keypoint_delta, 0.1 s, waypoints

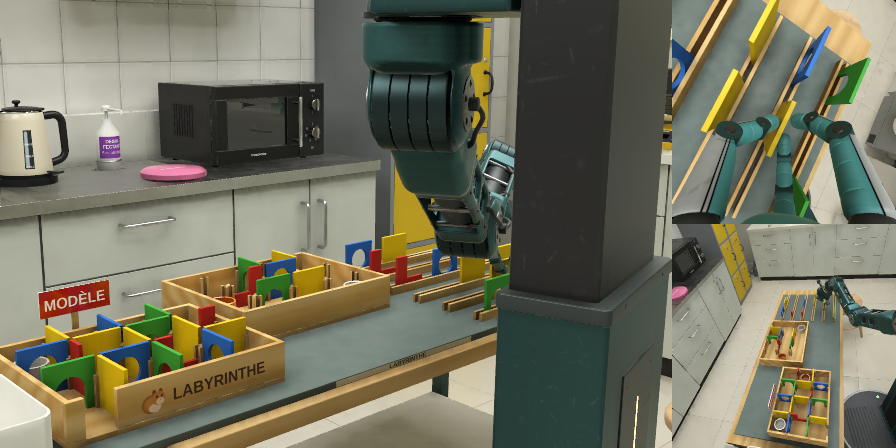R 319 404 1603, 36 88 31, 66 0 -75, 18, tips 0 -16 153, 16 9 153, -16 9 153. Base. Camera 486, 0 20 98, 100 0 0

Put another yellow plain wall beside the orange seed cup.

R501504499504500494491500510t500506500i495497500m505497500 B500500500
